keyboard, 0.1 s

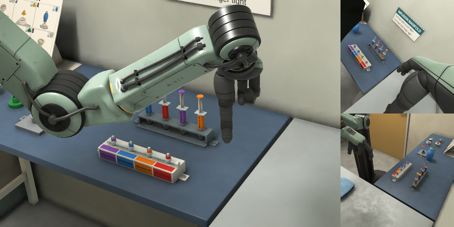R 89 592 945, 0 100 0, 22 0 98, 115, tips 19 -13 147, 30 125 149, 8 126 150, -13 48 84. Base. Camera 903, -3 52 85, 100 5 0

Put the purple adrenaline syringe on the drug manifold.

> a3 f2 w3 e1 x3 thumb 0 3 0 index 0 -5 1 middle 0 -3 0
